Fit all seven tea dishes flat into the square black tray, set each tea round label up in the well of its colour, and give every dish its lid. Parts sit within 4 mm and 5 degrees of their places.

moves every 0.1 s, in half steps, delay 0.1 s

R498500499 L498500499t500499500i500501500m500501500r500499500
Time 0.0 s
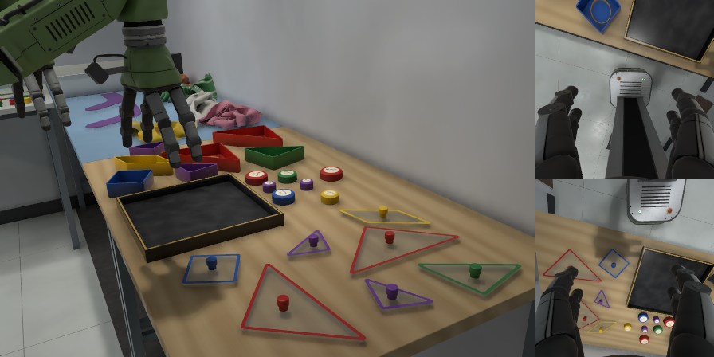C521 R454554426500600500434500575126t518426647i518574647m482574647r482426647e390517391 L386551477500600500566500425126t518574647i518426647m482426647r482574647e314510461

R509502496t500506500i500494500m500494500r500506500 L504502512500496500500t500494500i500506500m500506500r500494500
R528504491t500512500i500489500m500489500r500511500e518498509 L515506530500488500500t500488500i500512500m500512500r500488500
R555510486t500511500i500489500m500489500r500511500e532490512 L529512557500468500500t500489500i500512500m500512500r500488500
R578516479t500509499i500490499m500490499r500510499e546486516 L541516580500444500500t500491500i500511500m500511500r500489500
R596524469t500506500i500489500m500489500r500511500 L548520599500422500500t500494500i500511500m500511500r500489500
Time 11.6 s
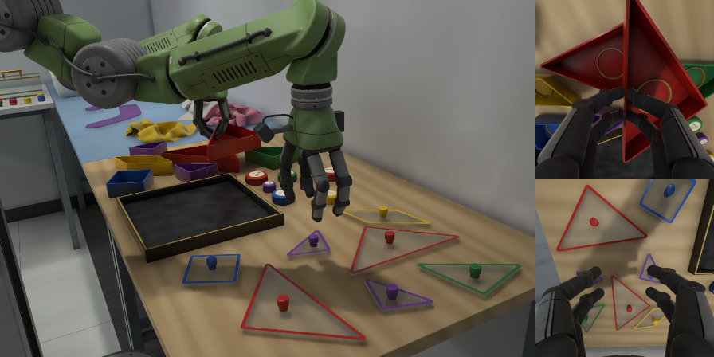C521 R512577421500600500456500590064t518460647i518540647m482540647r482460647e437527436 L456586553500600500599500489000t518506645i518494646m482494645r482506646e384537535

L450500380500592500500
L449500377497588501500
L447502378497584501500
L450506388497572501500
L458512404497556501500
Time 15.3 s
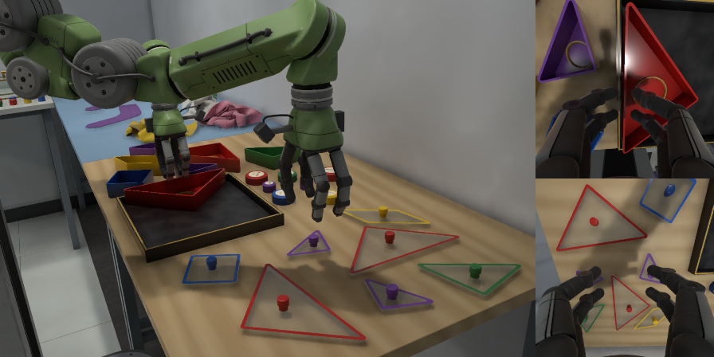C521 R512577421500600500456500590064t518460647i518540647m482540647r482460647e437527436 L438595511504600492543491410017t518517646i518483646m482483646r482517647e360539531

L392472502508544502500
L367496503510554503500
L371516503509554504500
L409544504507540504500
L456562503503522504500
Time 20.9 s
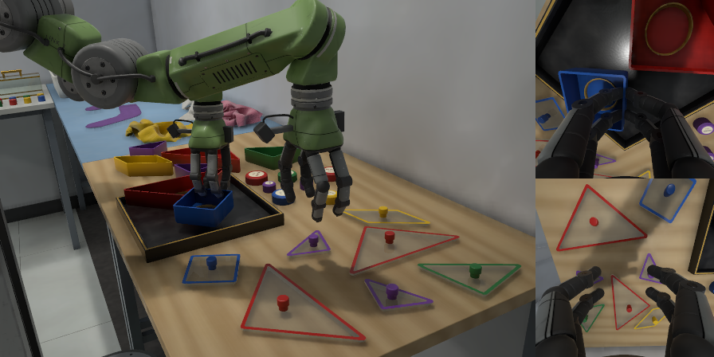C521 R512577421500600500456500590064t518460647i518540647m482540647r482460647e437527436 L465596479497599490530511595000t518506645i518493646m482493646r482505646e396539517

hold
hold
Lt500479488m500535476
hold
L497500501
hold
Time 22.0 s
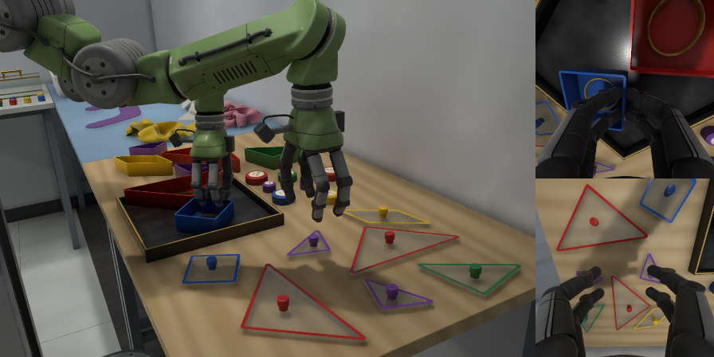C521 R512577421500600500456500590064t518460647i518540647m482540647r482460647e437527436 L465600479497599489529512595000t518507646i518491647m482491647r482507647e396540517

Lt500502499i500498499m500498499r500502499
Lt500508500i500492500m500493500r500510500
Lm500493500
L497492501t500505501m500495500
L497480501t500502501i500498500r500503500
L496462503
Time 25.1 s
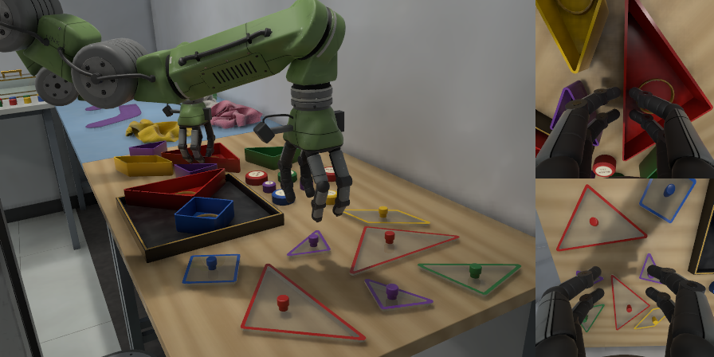C521 R512577421500600500456500590064t518460647i518540647m482540647r482460647e437527436 L446602556500600500538500592009t518512647i518487647m482486646r482514646e372545532

Lt500495500i500505500m500504500r500496500
Lt500495500i500505500m500504500r500496500
Lt500495500i500505500m500505500r500496500
L497500501t500500499i500500499m500505500r500496500
Lt500500499i500500499m500502500r500496500
L497496501t500498499i500502499r500501500
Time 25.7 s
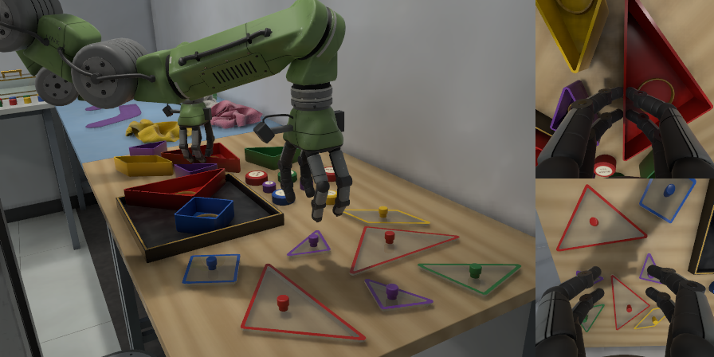C521 R512577421500600500456500590064t518460647i518540647m482540647r482460647e437527436 L446602556500600500538500592001t518508647i518491647m482492647r482508647e372545532

L497478501t500488495i500516493m500514493r500487494
L496454498t500479489i500529484m500527484r500474485
L495426487500504500500t500473484i500536476m500535476r500466477
L491412469500512500500t500474484i500535477m500533478
L482432429502520501500m500532479
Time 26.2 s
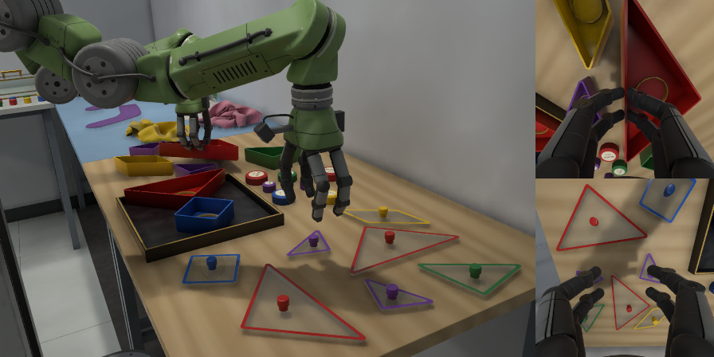C521 R512577421500600500456500590064t518460647i518540647m482540647r482460647e437527436 L446591555501600500540500592000t518506647i518493646m482495645r482507646e372544532

L473464388502526501500
L467488368499530502500
L467496363497534501500
L465500362498536499500
L465500362498536499500
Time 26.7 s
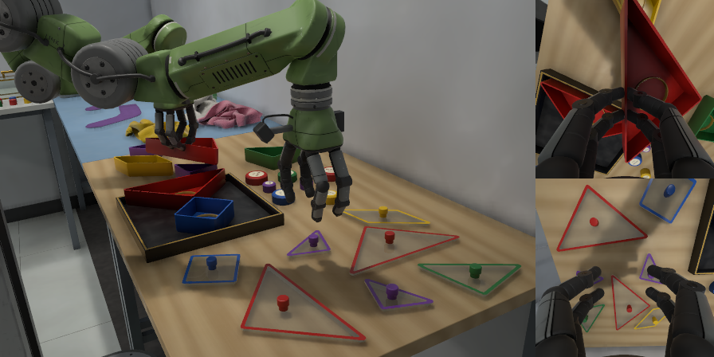C521 R512577421500600500456500590064t518460647i518540647m482540647r482460647e437527436 L439585525500600501562499579000t518506647i518494646m482495645r482507646e365542530

L464498364497536501500
L466498365497536501500
L465500362498534499500
L466500365498530499500
L468502375497526501500
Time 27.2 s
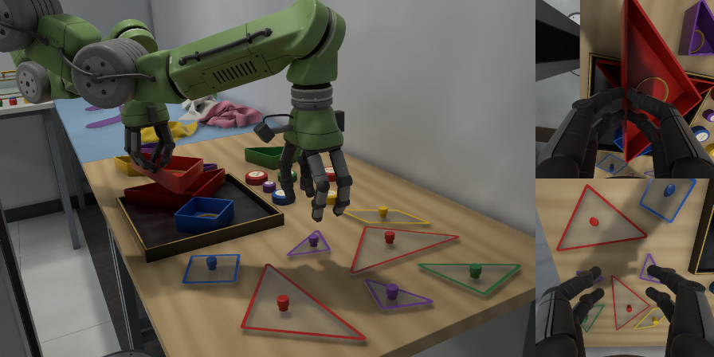C521 R512577421500600500456500590064t518460647i518540647m482540647r482460647e437527436 L430585490501600501583499556000t518506647i518494646m482495645r482507646e366542530

L473504388497520501500
L478512418497514501500
L484516447
L490512475
L495504491
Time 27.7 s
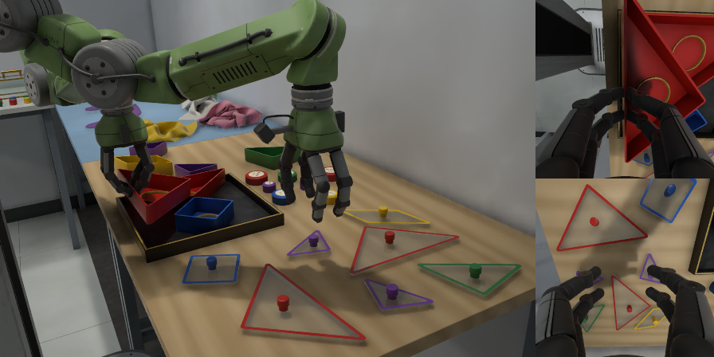C521 R512577420500600500456500590064t518460647i518540647m482540647r482460647e437527436 L425588468500600501589500545000t518506646i518494646m482494645r482507646e373543523

hold
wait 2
Li500534478m500531480r500466477
hold
hold
L496516498508502488500
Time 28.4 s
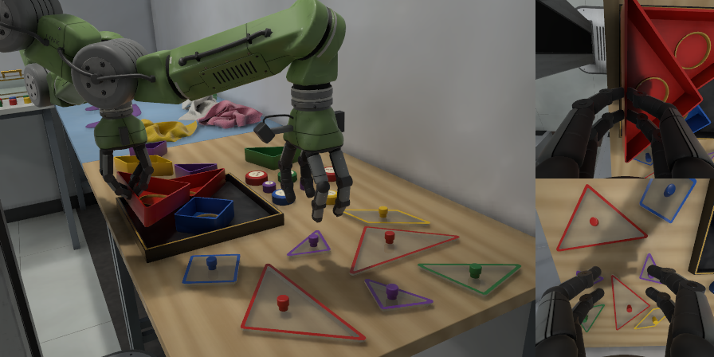C521 R512577421500600500456500590064t518460647i518540647m482540647r482460647e437527436 L425588468500600500589500545000t518506646i518494646m482494645r482507646e373543522

L495534497515504478500
L493544496514506480500
L495542497509504487500
L498536499
L497526501
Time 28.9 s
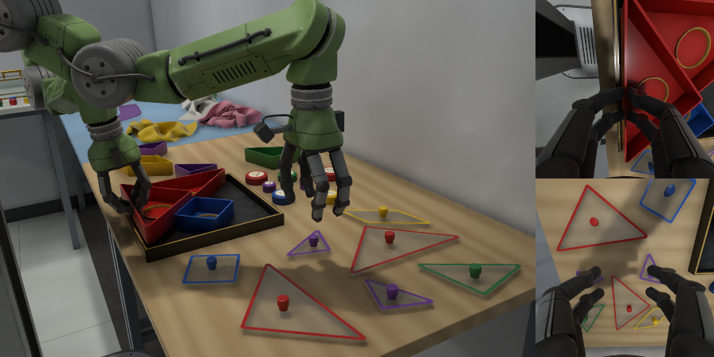C521 R512577421500600500456500590064t518460647i518540647m482540647r482460647e437527436 L425597467512599509590485542000t518506646i518494646m482494645r482507646e371545523

hold
L497502501499500497500
hold
L497498501
L497498501500500500500t500480488i500526485m500524486r500473483
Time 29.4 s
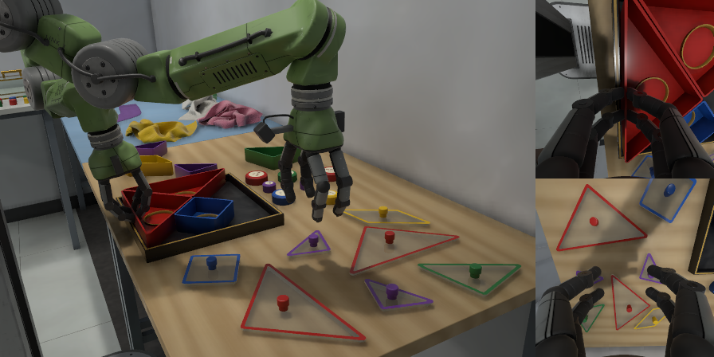C521 R512577421500600500456500590064t518460647i518540647m482540647r482460647e437527436 L425600467513599509589484542000t518506646i518494646m482494645r482507646e370545523

L499500502t500493497i500510496m500509496r500490496
L499502502t500501500i500499500m500499500r500501500
Lt500501500i500499500m500499500r500501500
Lt500501500i500499500m500499500r500501500
Lt500502500i500498500m500498500r500501500
Lt500506500i500495500m500494500r500505500
Lt500508499i500492500m500492500r500508500
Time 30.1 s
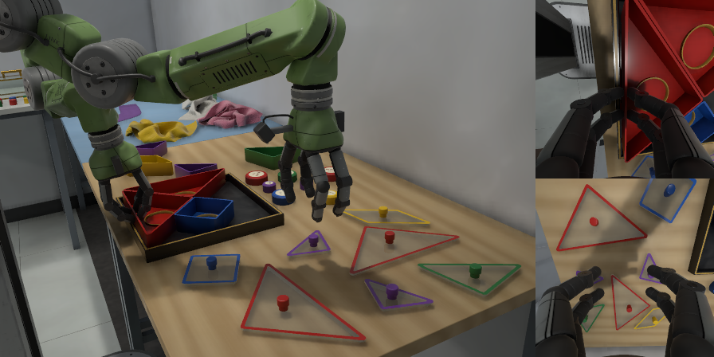C521 R512577421500600500456500590064t518460647i518540647m482540647r482460647e437527436 L425600468513599509589485542002t518509647i518491647m482492646r482510647e370545523

L497496501t500505499i500494500r500506500
L497484501m500497501r500503500
L497470501
L500452509500496500500
L505442522497488501500
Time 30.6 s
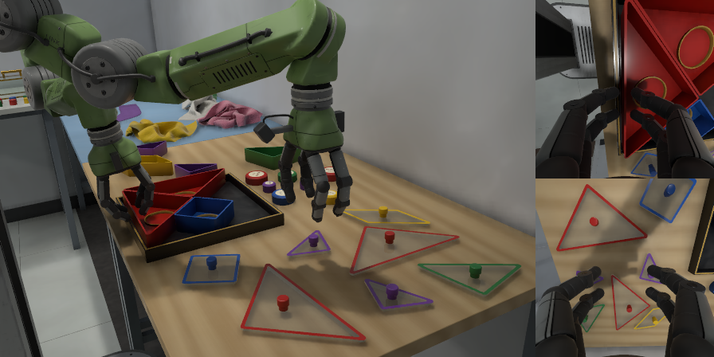C521 R512577421500600500456500590064t518460647i518540647m482540647r482460647e437527436 L425597468513599509589484542016t518516646i518484647m482484647r482516647e370545523

L516450562495476502500
L527468603493464501500
L537486629492452503500
L539494638492446503500
L540498640494442504500
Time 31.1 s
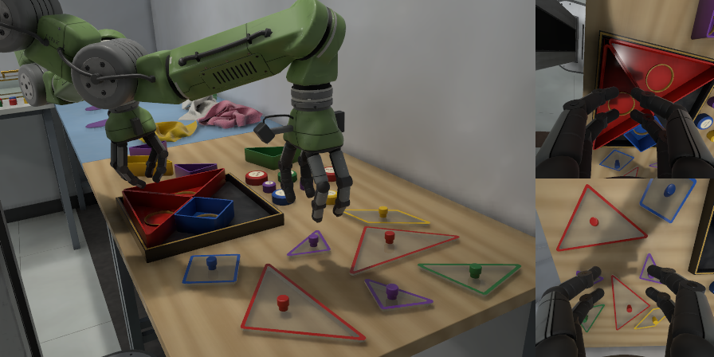C521 R512577421500600500456500590064t518460647i518540647m482540647r482460647e437527436 L430587486510599506577489563016t518516646i518484647m482485647r482516646e366544530

L539500638494440504500
L539500638494440504500
L539502638496440504500
L539508638497446505500
L537520629497454505500
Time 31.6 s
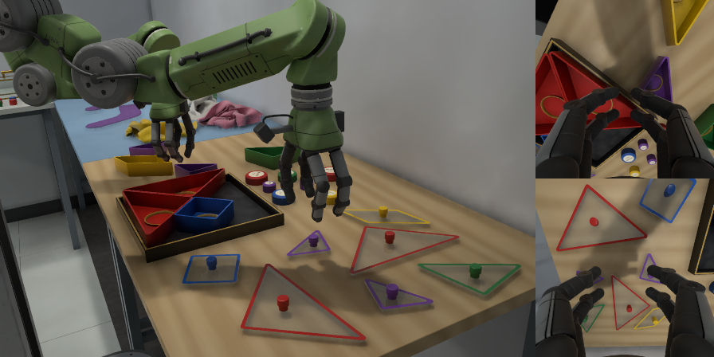C521 R512577421500600500456500590064t518460647i518540647m482540647r482460647e437527436 L441587521503600501535498594016t518516646i518484647m482485647r482516646e365544530

L523544589499468502500
L511562546502480501500
L501558516m500499500
L498542504
L498522499
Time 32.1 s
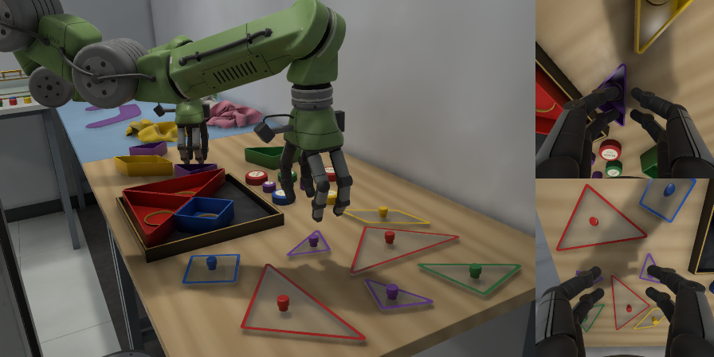C521 R512577421500600500456500590064t518460647i518540647m482540647r482460647e437527436 L447598540500600500510500599016t518516646i518484647m482484647r482516646e370545531

hold
hold
hold
L497502501t500496500i500505500m500506500r500495500
L497504501498500499500
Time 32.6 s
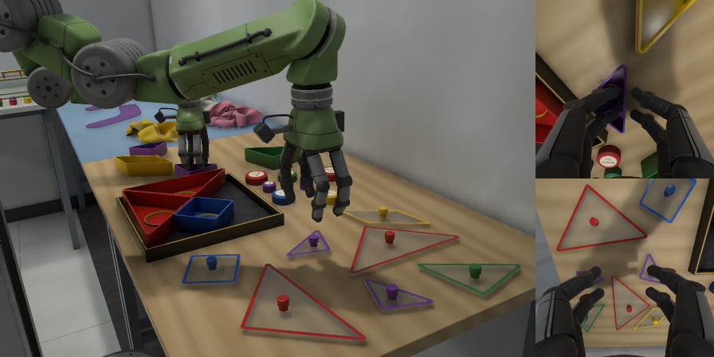C521 R512577421500600500456500590064t518460647i518540647m482540647r482460647e437527436 L447601540500600500510500599016t518516646i518484647m482484647r482516646e370546531

Lt500496500i500505500m500506500r500495500
Lt500496500i500505500m500506499r500495500
Lt500496500i500505500m500506499r500495500
Lt500496500i500505500m500505500r500495500
Lt500496500i500505500m500500501r500499500
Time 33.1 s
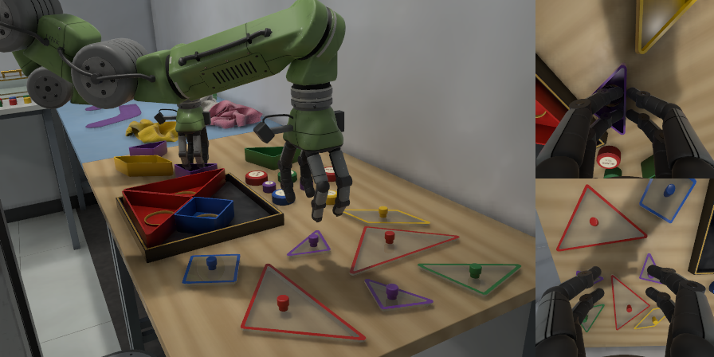C521 R512577421500600500456500590064t518460647i518540647m482540647r482460647e437527436 L447602540500600500510500599002t518509646i518491647m482492647r482509647e370546531

Lt500496499i500507497m500507497r500492497
Lt500487493i500520488m500521488r500479488
L498498499t500479487i500532479m500532479r500467479
L498480499t500477485i500534477m500534476r500466477
L498458499500502500500i500533478
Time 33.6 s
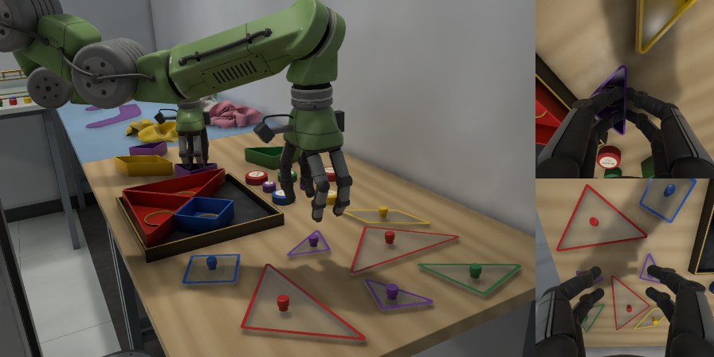C521 R512577421500600500456500590064t518460647i518540647m482540647r482460647e437527436 L447601540500600500510500599000t518507646i518494646m482494646r482507646e370546531

L500430496500510500500t500478487
L505416485500522500500r500467478
L522432446500542500500
L537462407500558500500
L548484385500568500500
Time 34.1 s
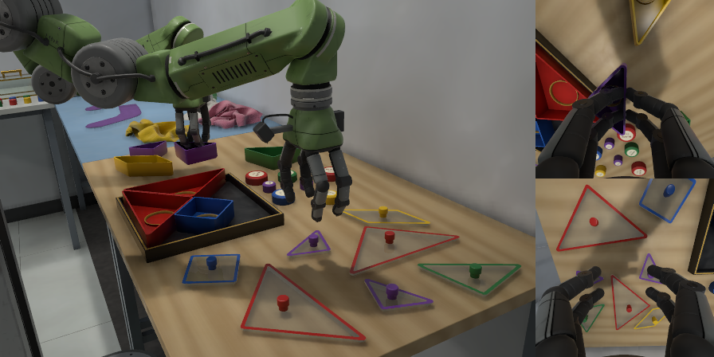C521 R512577421500600500456500590064t518460647i518540647m482540647r482460647e437527436 L450585533501600500531500595000t518506645i518494646m482494646r482507646e374543531

L548494381500572500500
L548498379500572500500
L547498383500568500500
L544500392498558499500
L536506409498544499500
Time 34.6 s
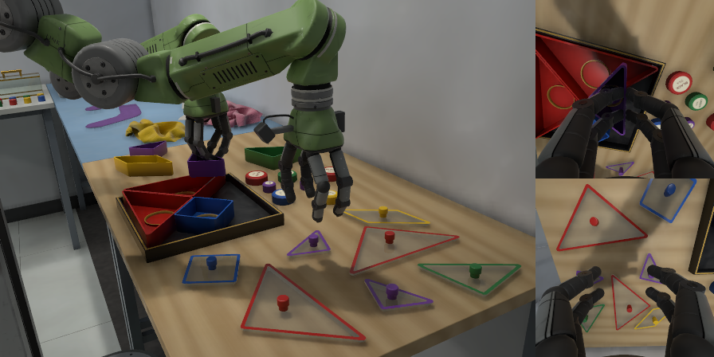C521 R512577421500600500456500590064t518460647i518540647m482540647r482460647e437527436 L463584503500600501580499560000t518506645i518494646m482494646r482507646e388540524

L526512435498526499500
L516516459496512498500
L505512480496504498500
hold
hold
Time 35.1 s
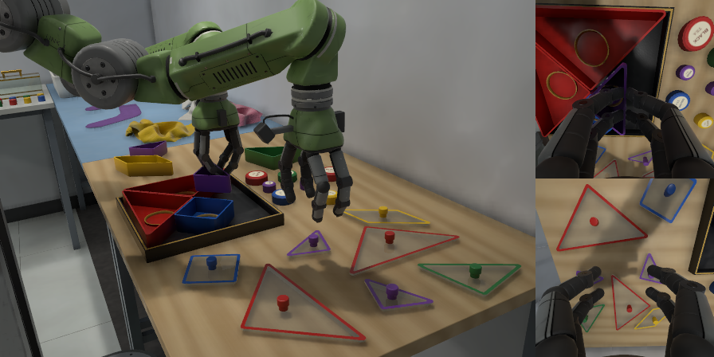C521 R512577421500600500456500590064t518460647i518540647m482540647r482460647e437527436 L468587490500600500589500545000t518506645i518494646m482494646r482507646e397537518

hold
hold
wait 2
L500516500499500502500
L498536499496502503500
L498546499
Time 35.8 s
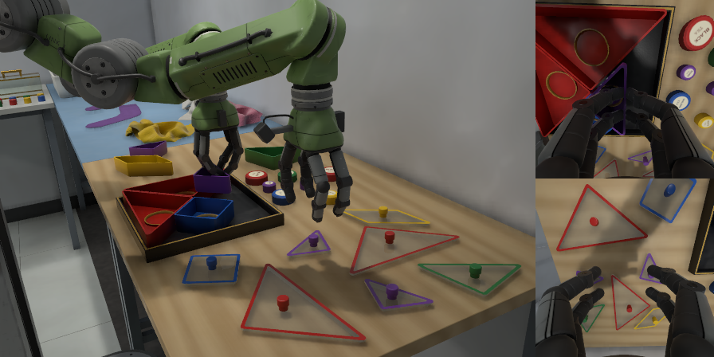C521 R512577421500600500456500590064t518460647i518540647m482540647r482460647e437527436 L468588490500600500589500545000t518506645i518494646m482494646r482507646e397537518

L497546501497500501500
L499536502
L497526501
hold
L497502501
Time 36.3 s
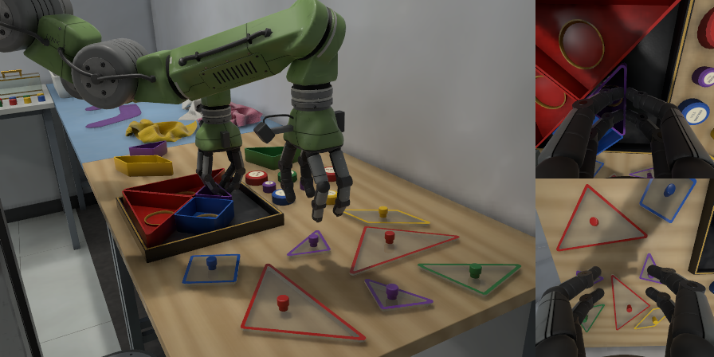C521 R512577421500600500456500590064t518460647i518540647m482540647r482460647e437527436 L468599489498600498589502545000t518506645i518494646m482494646r482507646e397539518

hold
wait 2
L497500501t500483491i500526484m500526484r500475485
L497502501t500494497i500510496m500510496r500491496
Lt500501500i500499500m500499500r500501500
Lt500501500m500499500r500501500
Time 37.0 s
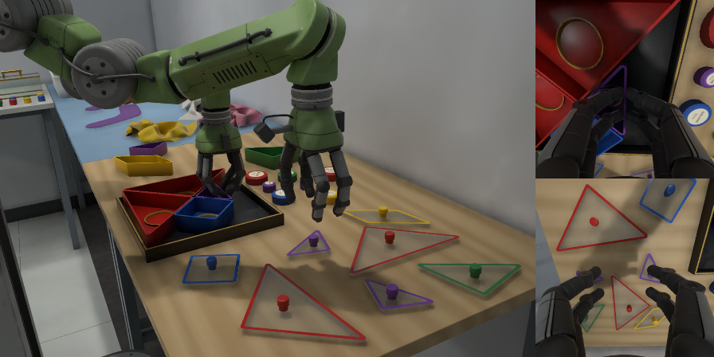C521 R512577421500600500456500590064t518460647i518540647m482540647r482460647e437527436 L468600489499600498589502545000t518507646i518493646m482494646r482508646e396539518

Lt500501500i500498500m500498500r500501500
Lt500502500i500498500m500498500r500501500
Lt500506500i500493500m500494500r500505500
L497498501t500508500i500492500m500492500r500508500
L497486501t500506500r500507500
L497472501r500504500
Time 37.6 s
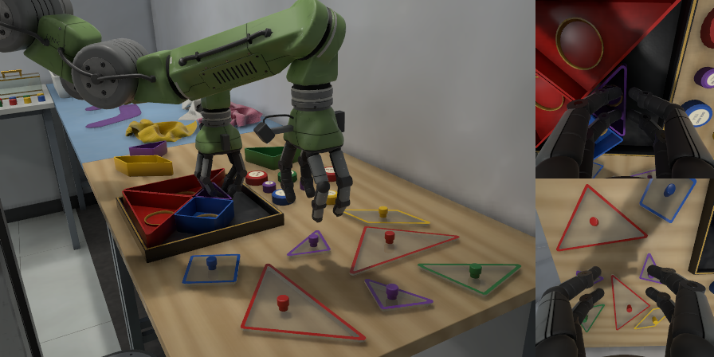C521 R512577421500600500456500590064t518460647i518540647m482540647r482460647e437527436 L468600489498600498589502545011t518514646i518487646m482487646r482513646e396539518

L499456506
L505446518500498500500
L516454554500494500500
L527468589502490501500
L535486615502486501500
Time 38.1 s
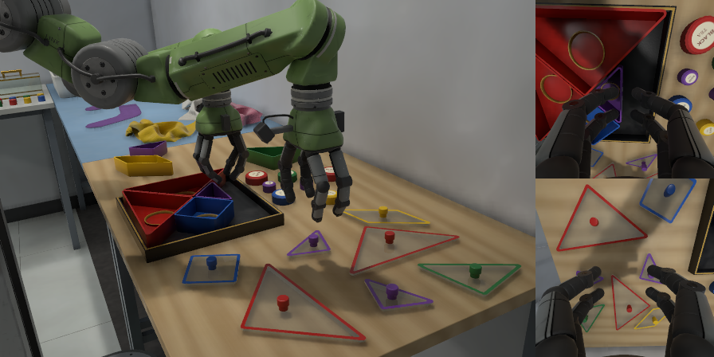C521 R512577421500600500456500590064t518460647i518540647m482540647r482460647e437527436 L470590494499600498589502546018t518517646i518483646m482483646r482517646e397538520

L539494624503484499500
L542498628503484499500
L540498627503484499500
L538500626503482499500
L538502626503484499500
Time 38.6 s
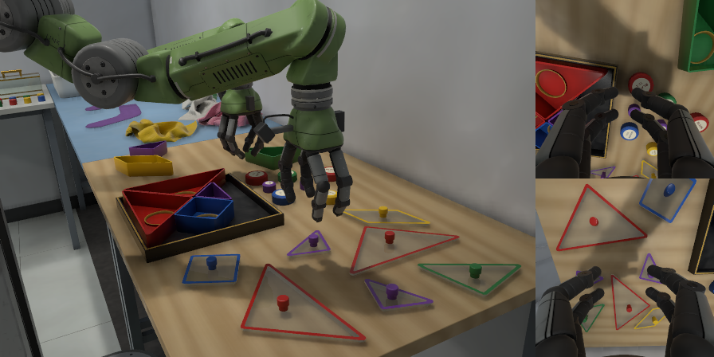C521 R512577421500600500456500590064t518460647i518540647m482540647r482460647e437527436 L480588525499600498582502558018t518517646i518483646m482483646r482517646e404535529

L538510621503486499500
L535522611504488497500
L520542572502490496500
L507556530
L500552504
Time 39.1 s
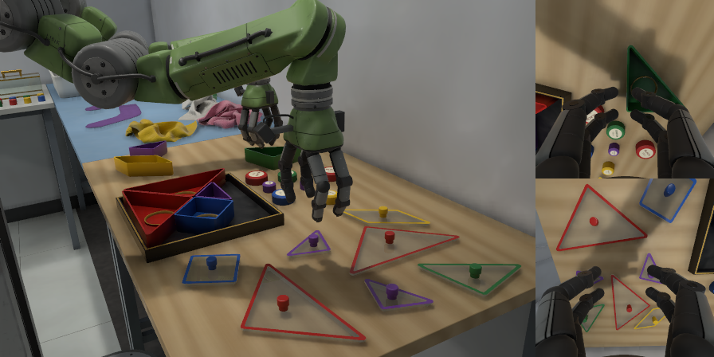C521 R512577421500600500456500590064t518460647i518540647m482540647r482460647e437527436 L489593554500600499574501567018t518517646i518483646m482483646r482517646e413530539

L498536499
L496518498
hold
L498500499500500500500
hold
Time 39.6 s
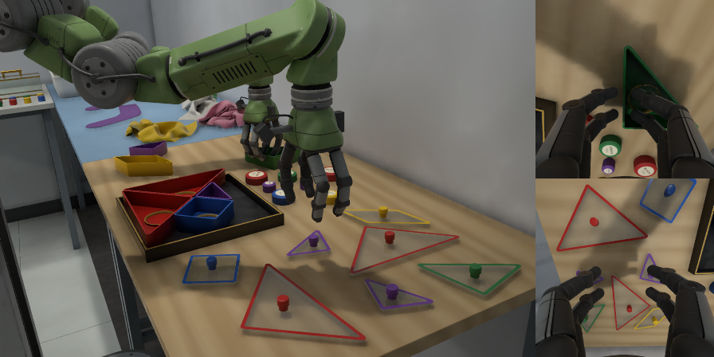C521 R512577421500600500456500590064t518460647i518540647m482540647r482460647e437527436 L489602554500600500574500568018t518517646i518483646m482483646r482517646e414531540

hold
L497500501t500499500i500502500m500502500r500498500
L496502500t500497500i500505500m500505500r500496500
Lr500496500
Lt500497501i500505500m500505500r500496500
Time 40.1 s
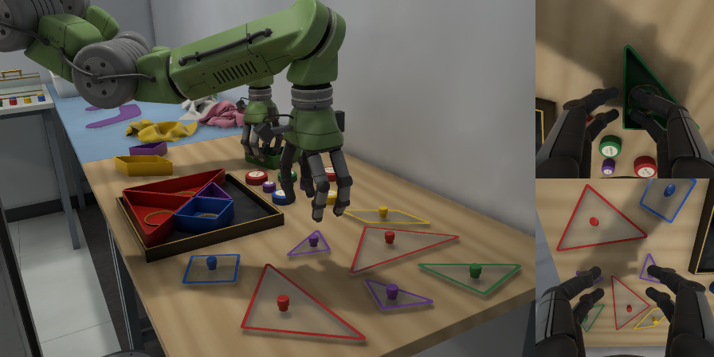C521 R512577421500600500456500590064t518460647i518540647m482540647r482460647e437527436 L489602554500600500574500568015t518516646i518485646m482485646r482515646e414531540

Lt500497501i500505500m500505500r500496500
Lt500496500i500505500m500505500r500496500
Lt500495500i500505500m500505500r500495500
Lt500495500i500505500m500505500r500495500
Lt500495500i500504500r500500501
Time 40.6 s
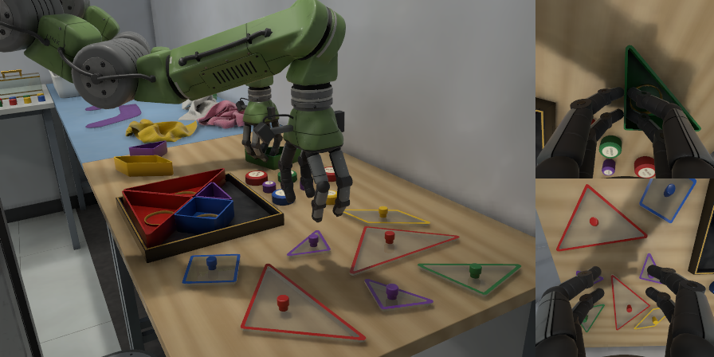C521 R512577421500600500456500590064t518460647i518540647m482540647r482460647e437527436 L489602554500600500573500568002t518510647i518492647m482492647r482510647e414531540

L497496501t500495497i500508496m500508496r500493496
L497480501t500486492i500521488m500521488r500479488
L497458501t500478486i500532478m500532478r500467478
L497436501t500476486i500534477m500533477r500465477
L497426501t500477486i500533478m500532478
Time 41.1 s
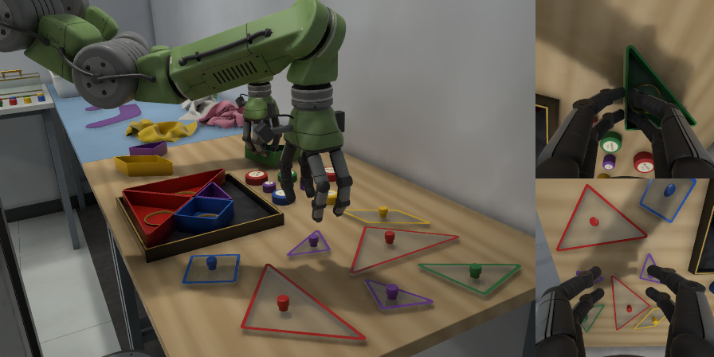C521 R512577421500600500456500590064t518460647i518540647m482540647r482460647e437527436 L489598554500600500573500568000t518508646i518495646m482495646r482508646e413531540

L497432501r500466478
L498448499
L498470499
hold
hold
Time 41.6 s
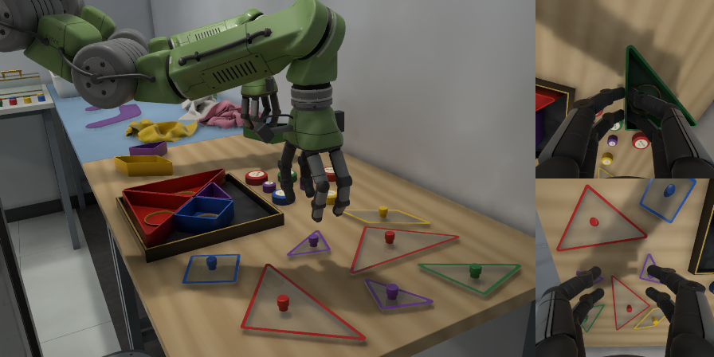C521 R512577421500600500456500590064t518460647i518540647m482540647r482460647e437527436 L489584554500600500573500568000t518507646i518495646m482495645r482508646e413529540

hold
hold
hold
B500498500
B498491500
L497498501 B497481501
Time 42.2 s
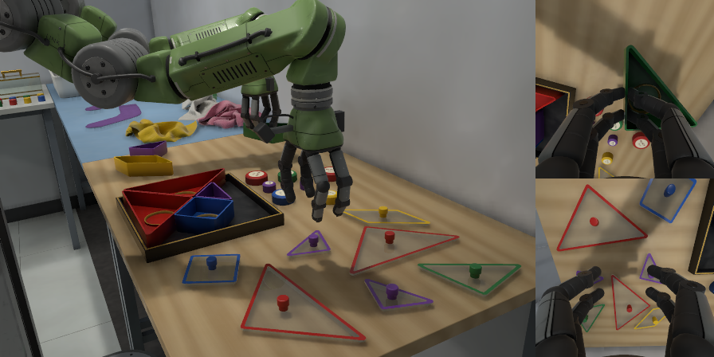C521 R512577420500600500456500590064t518460647i518540647m482540647r482460647e437527436 L489584554500600499573500568000t518507646i518495646m482495645r482508646e414529539

B495470501
L500496491503500499500 B493461502
B491453502
B491447502
B490443502
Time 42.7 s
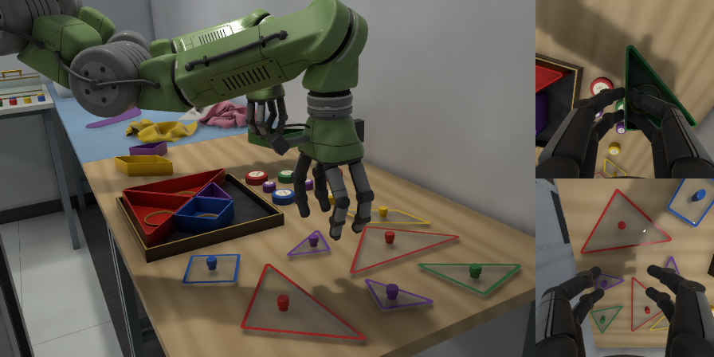C521 R518577403500600500455500589064t518460647i518540647m482540647r482460647e442527420 L494584537500600500573500568000t518507646i518495646m482495645r482508646e418529524

B490441502
B490442502
B490444502
B491448502
B492453502
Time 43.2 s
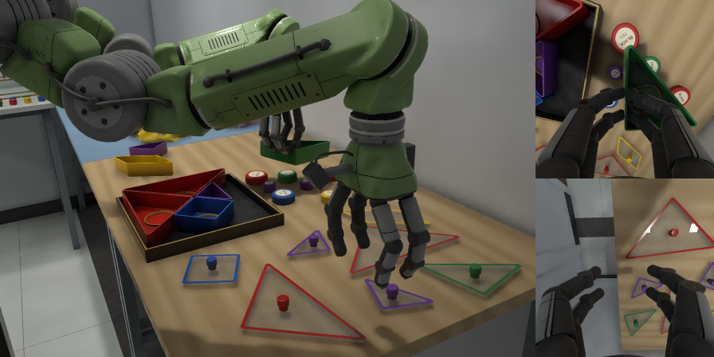C521 R527577375500600500454500589064t518460647i518540647m482540647r482460647e451527392 L503584508500600500573500569000t518507646i518495646m482495645r482508646e426529495

B493460501
B494469501
B496479501
B498490500
hold
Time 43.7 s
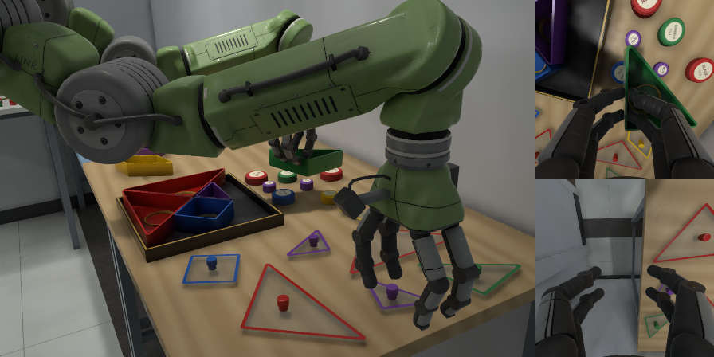C521 R532577359500600500454500589064t518460647i518540647m482540647r482460647e456527374 L507584492500600500572500569000t518507646i518495646m482495645r482508646e431529477

hold
hold
hold
hold
hold
